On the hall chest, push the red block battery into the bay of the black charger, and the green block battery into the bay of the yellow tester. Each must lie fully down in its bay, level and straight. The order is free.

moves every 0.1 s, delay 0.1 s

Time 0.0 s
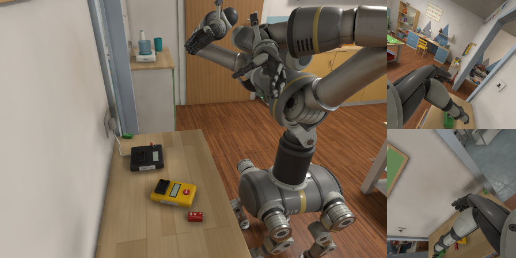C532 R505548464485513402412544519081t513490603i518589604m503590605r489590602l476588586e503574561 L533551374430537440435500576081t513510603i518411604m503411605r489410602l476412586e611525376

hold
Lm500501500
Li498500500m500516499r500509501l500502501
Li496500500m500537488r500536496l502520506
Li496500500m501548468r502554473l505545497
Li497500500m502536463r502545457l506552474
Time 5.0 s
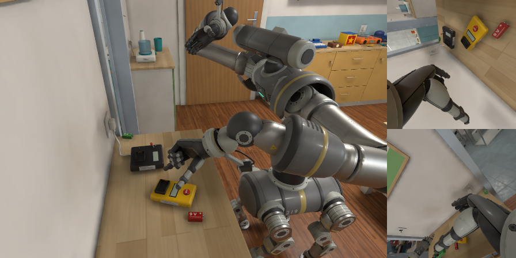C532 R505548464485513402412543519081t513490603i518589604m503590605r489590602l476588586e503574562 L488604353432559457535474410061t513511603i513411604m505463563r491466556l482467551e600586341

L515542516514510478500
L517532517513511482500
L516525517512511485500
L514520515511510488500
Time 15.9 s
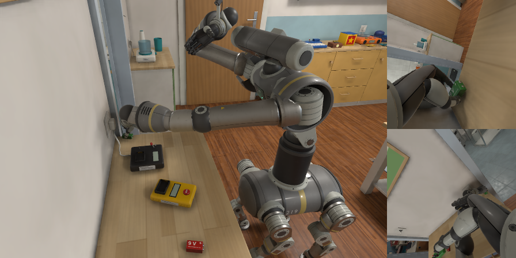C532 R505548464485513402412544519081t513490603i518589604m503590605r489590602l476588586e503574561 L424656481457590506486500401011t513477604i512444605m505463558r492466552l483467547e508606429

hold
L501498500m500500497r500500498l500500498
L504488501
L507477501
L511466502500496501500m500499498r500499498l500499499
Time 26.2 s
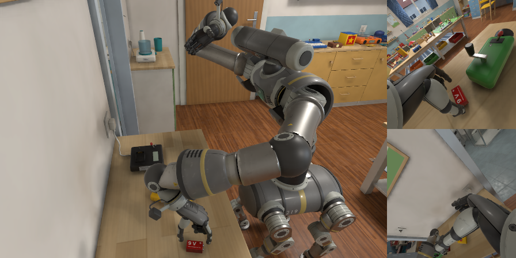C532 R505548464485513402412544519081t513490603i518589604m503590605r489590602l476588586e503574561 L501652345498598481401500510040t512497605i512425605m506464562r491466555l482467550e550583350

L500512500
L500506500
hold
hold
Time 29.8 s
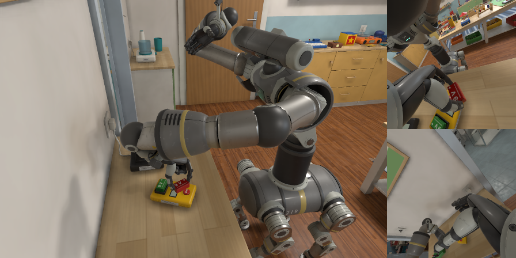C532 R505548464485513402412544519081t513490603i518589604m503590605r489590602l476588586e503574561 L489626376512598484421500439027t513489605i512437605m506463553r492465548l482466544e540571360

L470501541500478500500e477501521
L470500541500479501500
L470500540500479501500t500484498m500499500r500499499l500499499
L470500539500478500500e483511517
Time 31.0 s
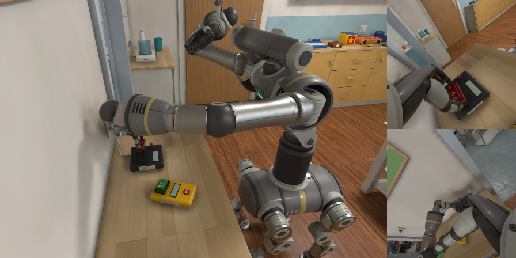C532 R505548464485513402412544519081t513490603i518589604m503590605r489590602l476588586e502574561 L450629429520598501508499400027t512489605i512437605m506462553r492464547l481465543e516582386

L492530510500491501500e498513502
L497527503e499513500
L500515500e500507500
hold
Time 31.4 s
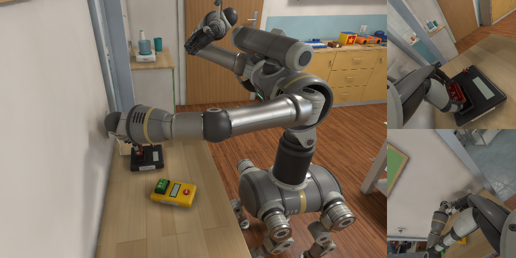C532 R505548464485513402412544519081t513490603i518589604m503590605r489590602l476588586e502574561 L447641433519598503519500402027t512489605i512437605m506462553r492464547l481465543e514588388

hold
L500501500
hold
hold
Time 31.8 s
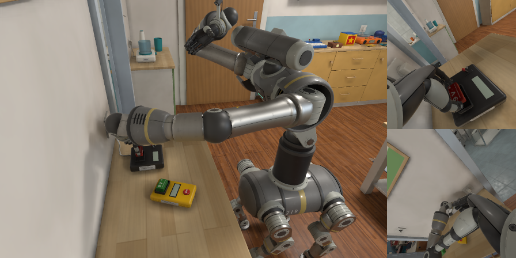C532 R505548464485513402412544519081t513490603i518589604m503590605r489590602l476588586e503574561 L447641433519598503519500402027t512489605i512437605m506462553r492464547l481465543e515588388

hold
hold
L500503500
L500507500
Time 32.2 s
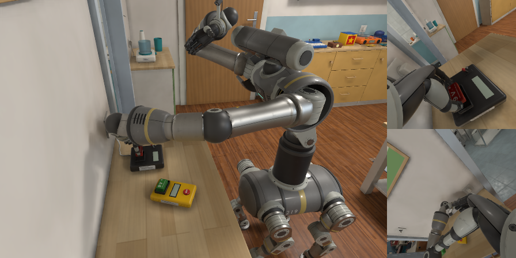C532 R505548464485513402412544519081t513490603i518589604m503590605r489590602l476588586e503574561 L447641433519598503519500402027t512489605i512437605m506462553r492464547l481465543e515588388

L500507500
L500507500
L500507500
L500506500
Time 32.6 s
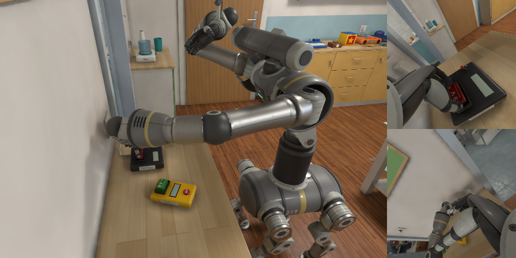C532 R505548464485513402412544519081t513490603i518589604m503590605r489590602l476588586e503574561 L447645433519598503519500402027t512489605i512437605m506462553r492464547l481465543e514590388

L500505500
L500505500
hold
hold
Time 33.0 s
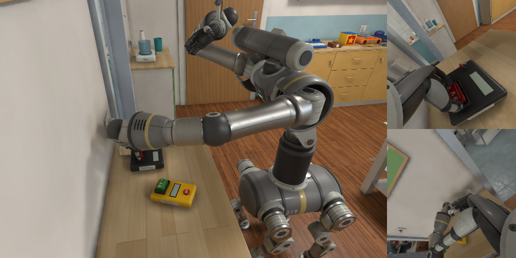C532 R505548464485513402412544519081t513490603i518589604m503590605r489590602l476588586e503574561 L447647433519598503519500402027t512489605i512437605m506462553r492464547l481465543e514591389

hold
Lt500492499i501508499
L500500500t501500500i500501500
Lt500501500i500499500
hold
Lt499500500i500499500
Lt500501500i500499500
Lt500505500i500494500
Lt500508500i500489500m500501504r500502502l500500502
Lt501509500i501487500m500502506r500501505l500501503
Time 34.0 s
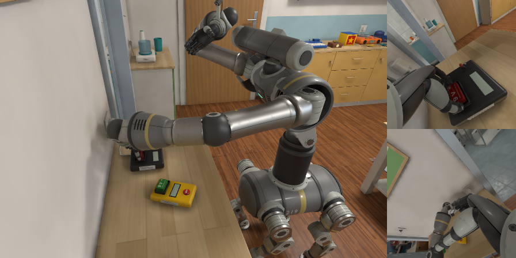C532 R505548464485513402412544519081t513490603i518589604m503590605r489590602l476588586e503574561 L447647433519598503519500402032t512492605i512434605m506462553r492464547l481465543e514591389

L500498500t501507500m500501506r500501504l501502505
L500491500m500500505l501501503
L501483500t500501500m500500504r500500502l501502503
L502475499500501500500l500501502
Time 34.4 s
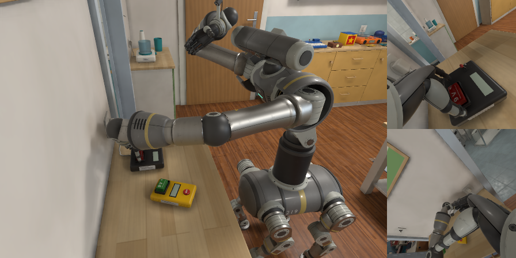C532 R505548464485513402412544519081t513490603i518589604m503590605r489590602l476588586e503574561 L447645433519598503519500402047t513502605i513421605m506463560r492466551l482466547e514591388

L504469499r500500502l500501502e503481495
L511464497r500500502e509476486
L519463495l500500501e515475478
L527467493r500500502
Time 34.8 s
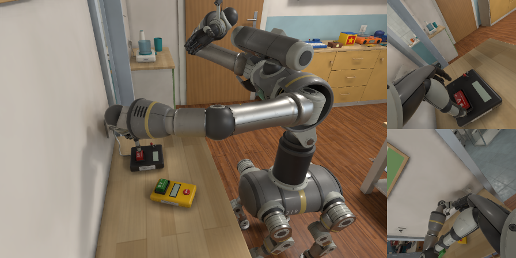C532 R505548465485513402412544519081t513490603i518589604m503590605r489590602l476588586e503574561 L450632433519598503518499402047t512501605i513421605m506464562r492466553l482467549e517583385

L531473493
L529480493
L524485494
L514492497
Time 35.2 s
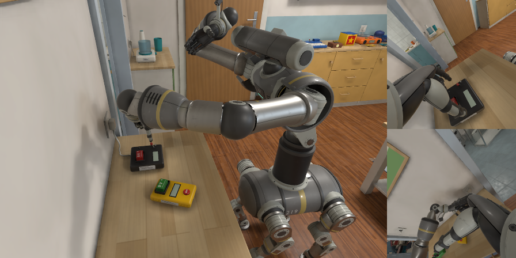C532 R505548464485513402412544519081t513490603i518589604m503590605r489590602l476588586e503574561 L462620430519598503518499402047t512501605i513421605m506464562r492466555l482467550e526575373

hold
hold
hold
hold
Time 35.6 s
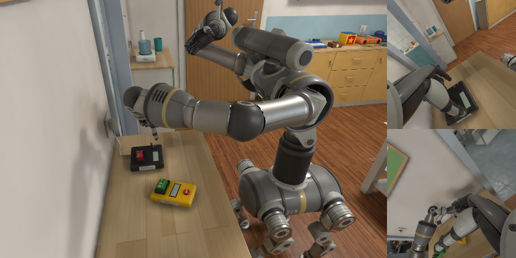C532 R505548464485513402412544519081t513490603i518589604m503590605r489590602l476588586e503574561 L466618429519598503518499402047t512501605i513421605m506464562r492466555l482467550e528574370

hold
L500500500
hold
hold
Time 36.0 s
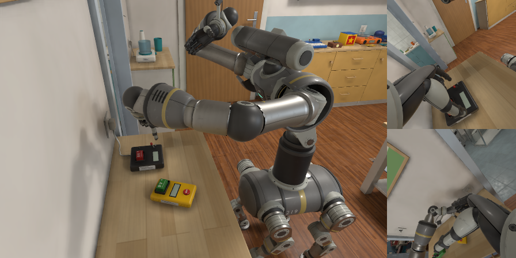C532 R505548464485513402412544519081t513490603i518589604m503590605r489590602l476588586e503574561 L466618429519598503518500402047t512501605i513421605m506464562r492466555l482467550e528574370

hold
hold
hold
hold
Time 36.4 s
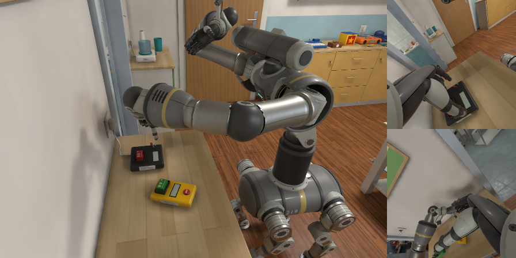C532 R505548464485513402412544519081t513490603i518589604m503590605r489590602l476588586e503574561 L466618429519598503518500402047t512501605i513421605m506464562r492466555l482467550e528574370

done
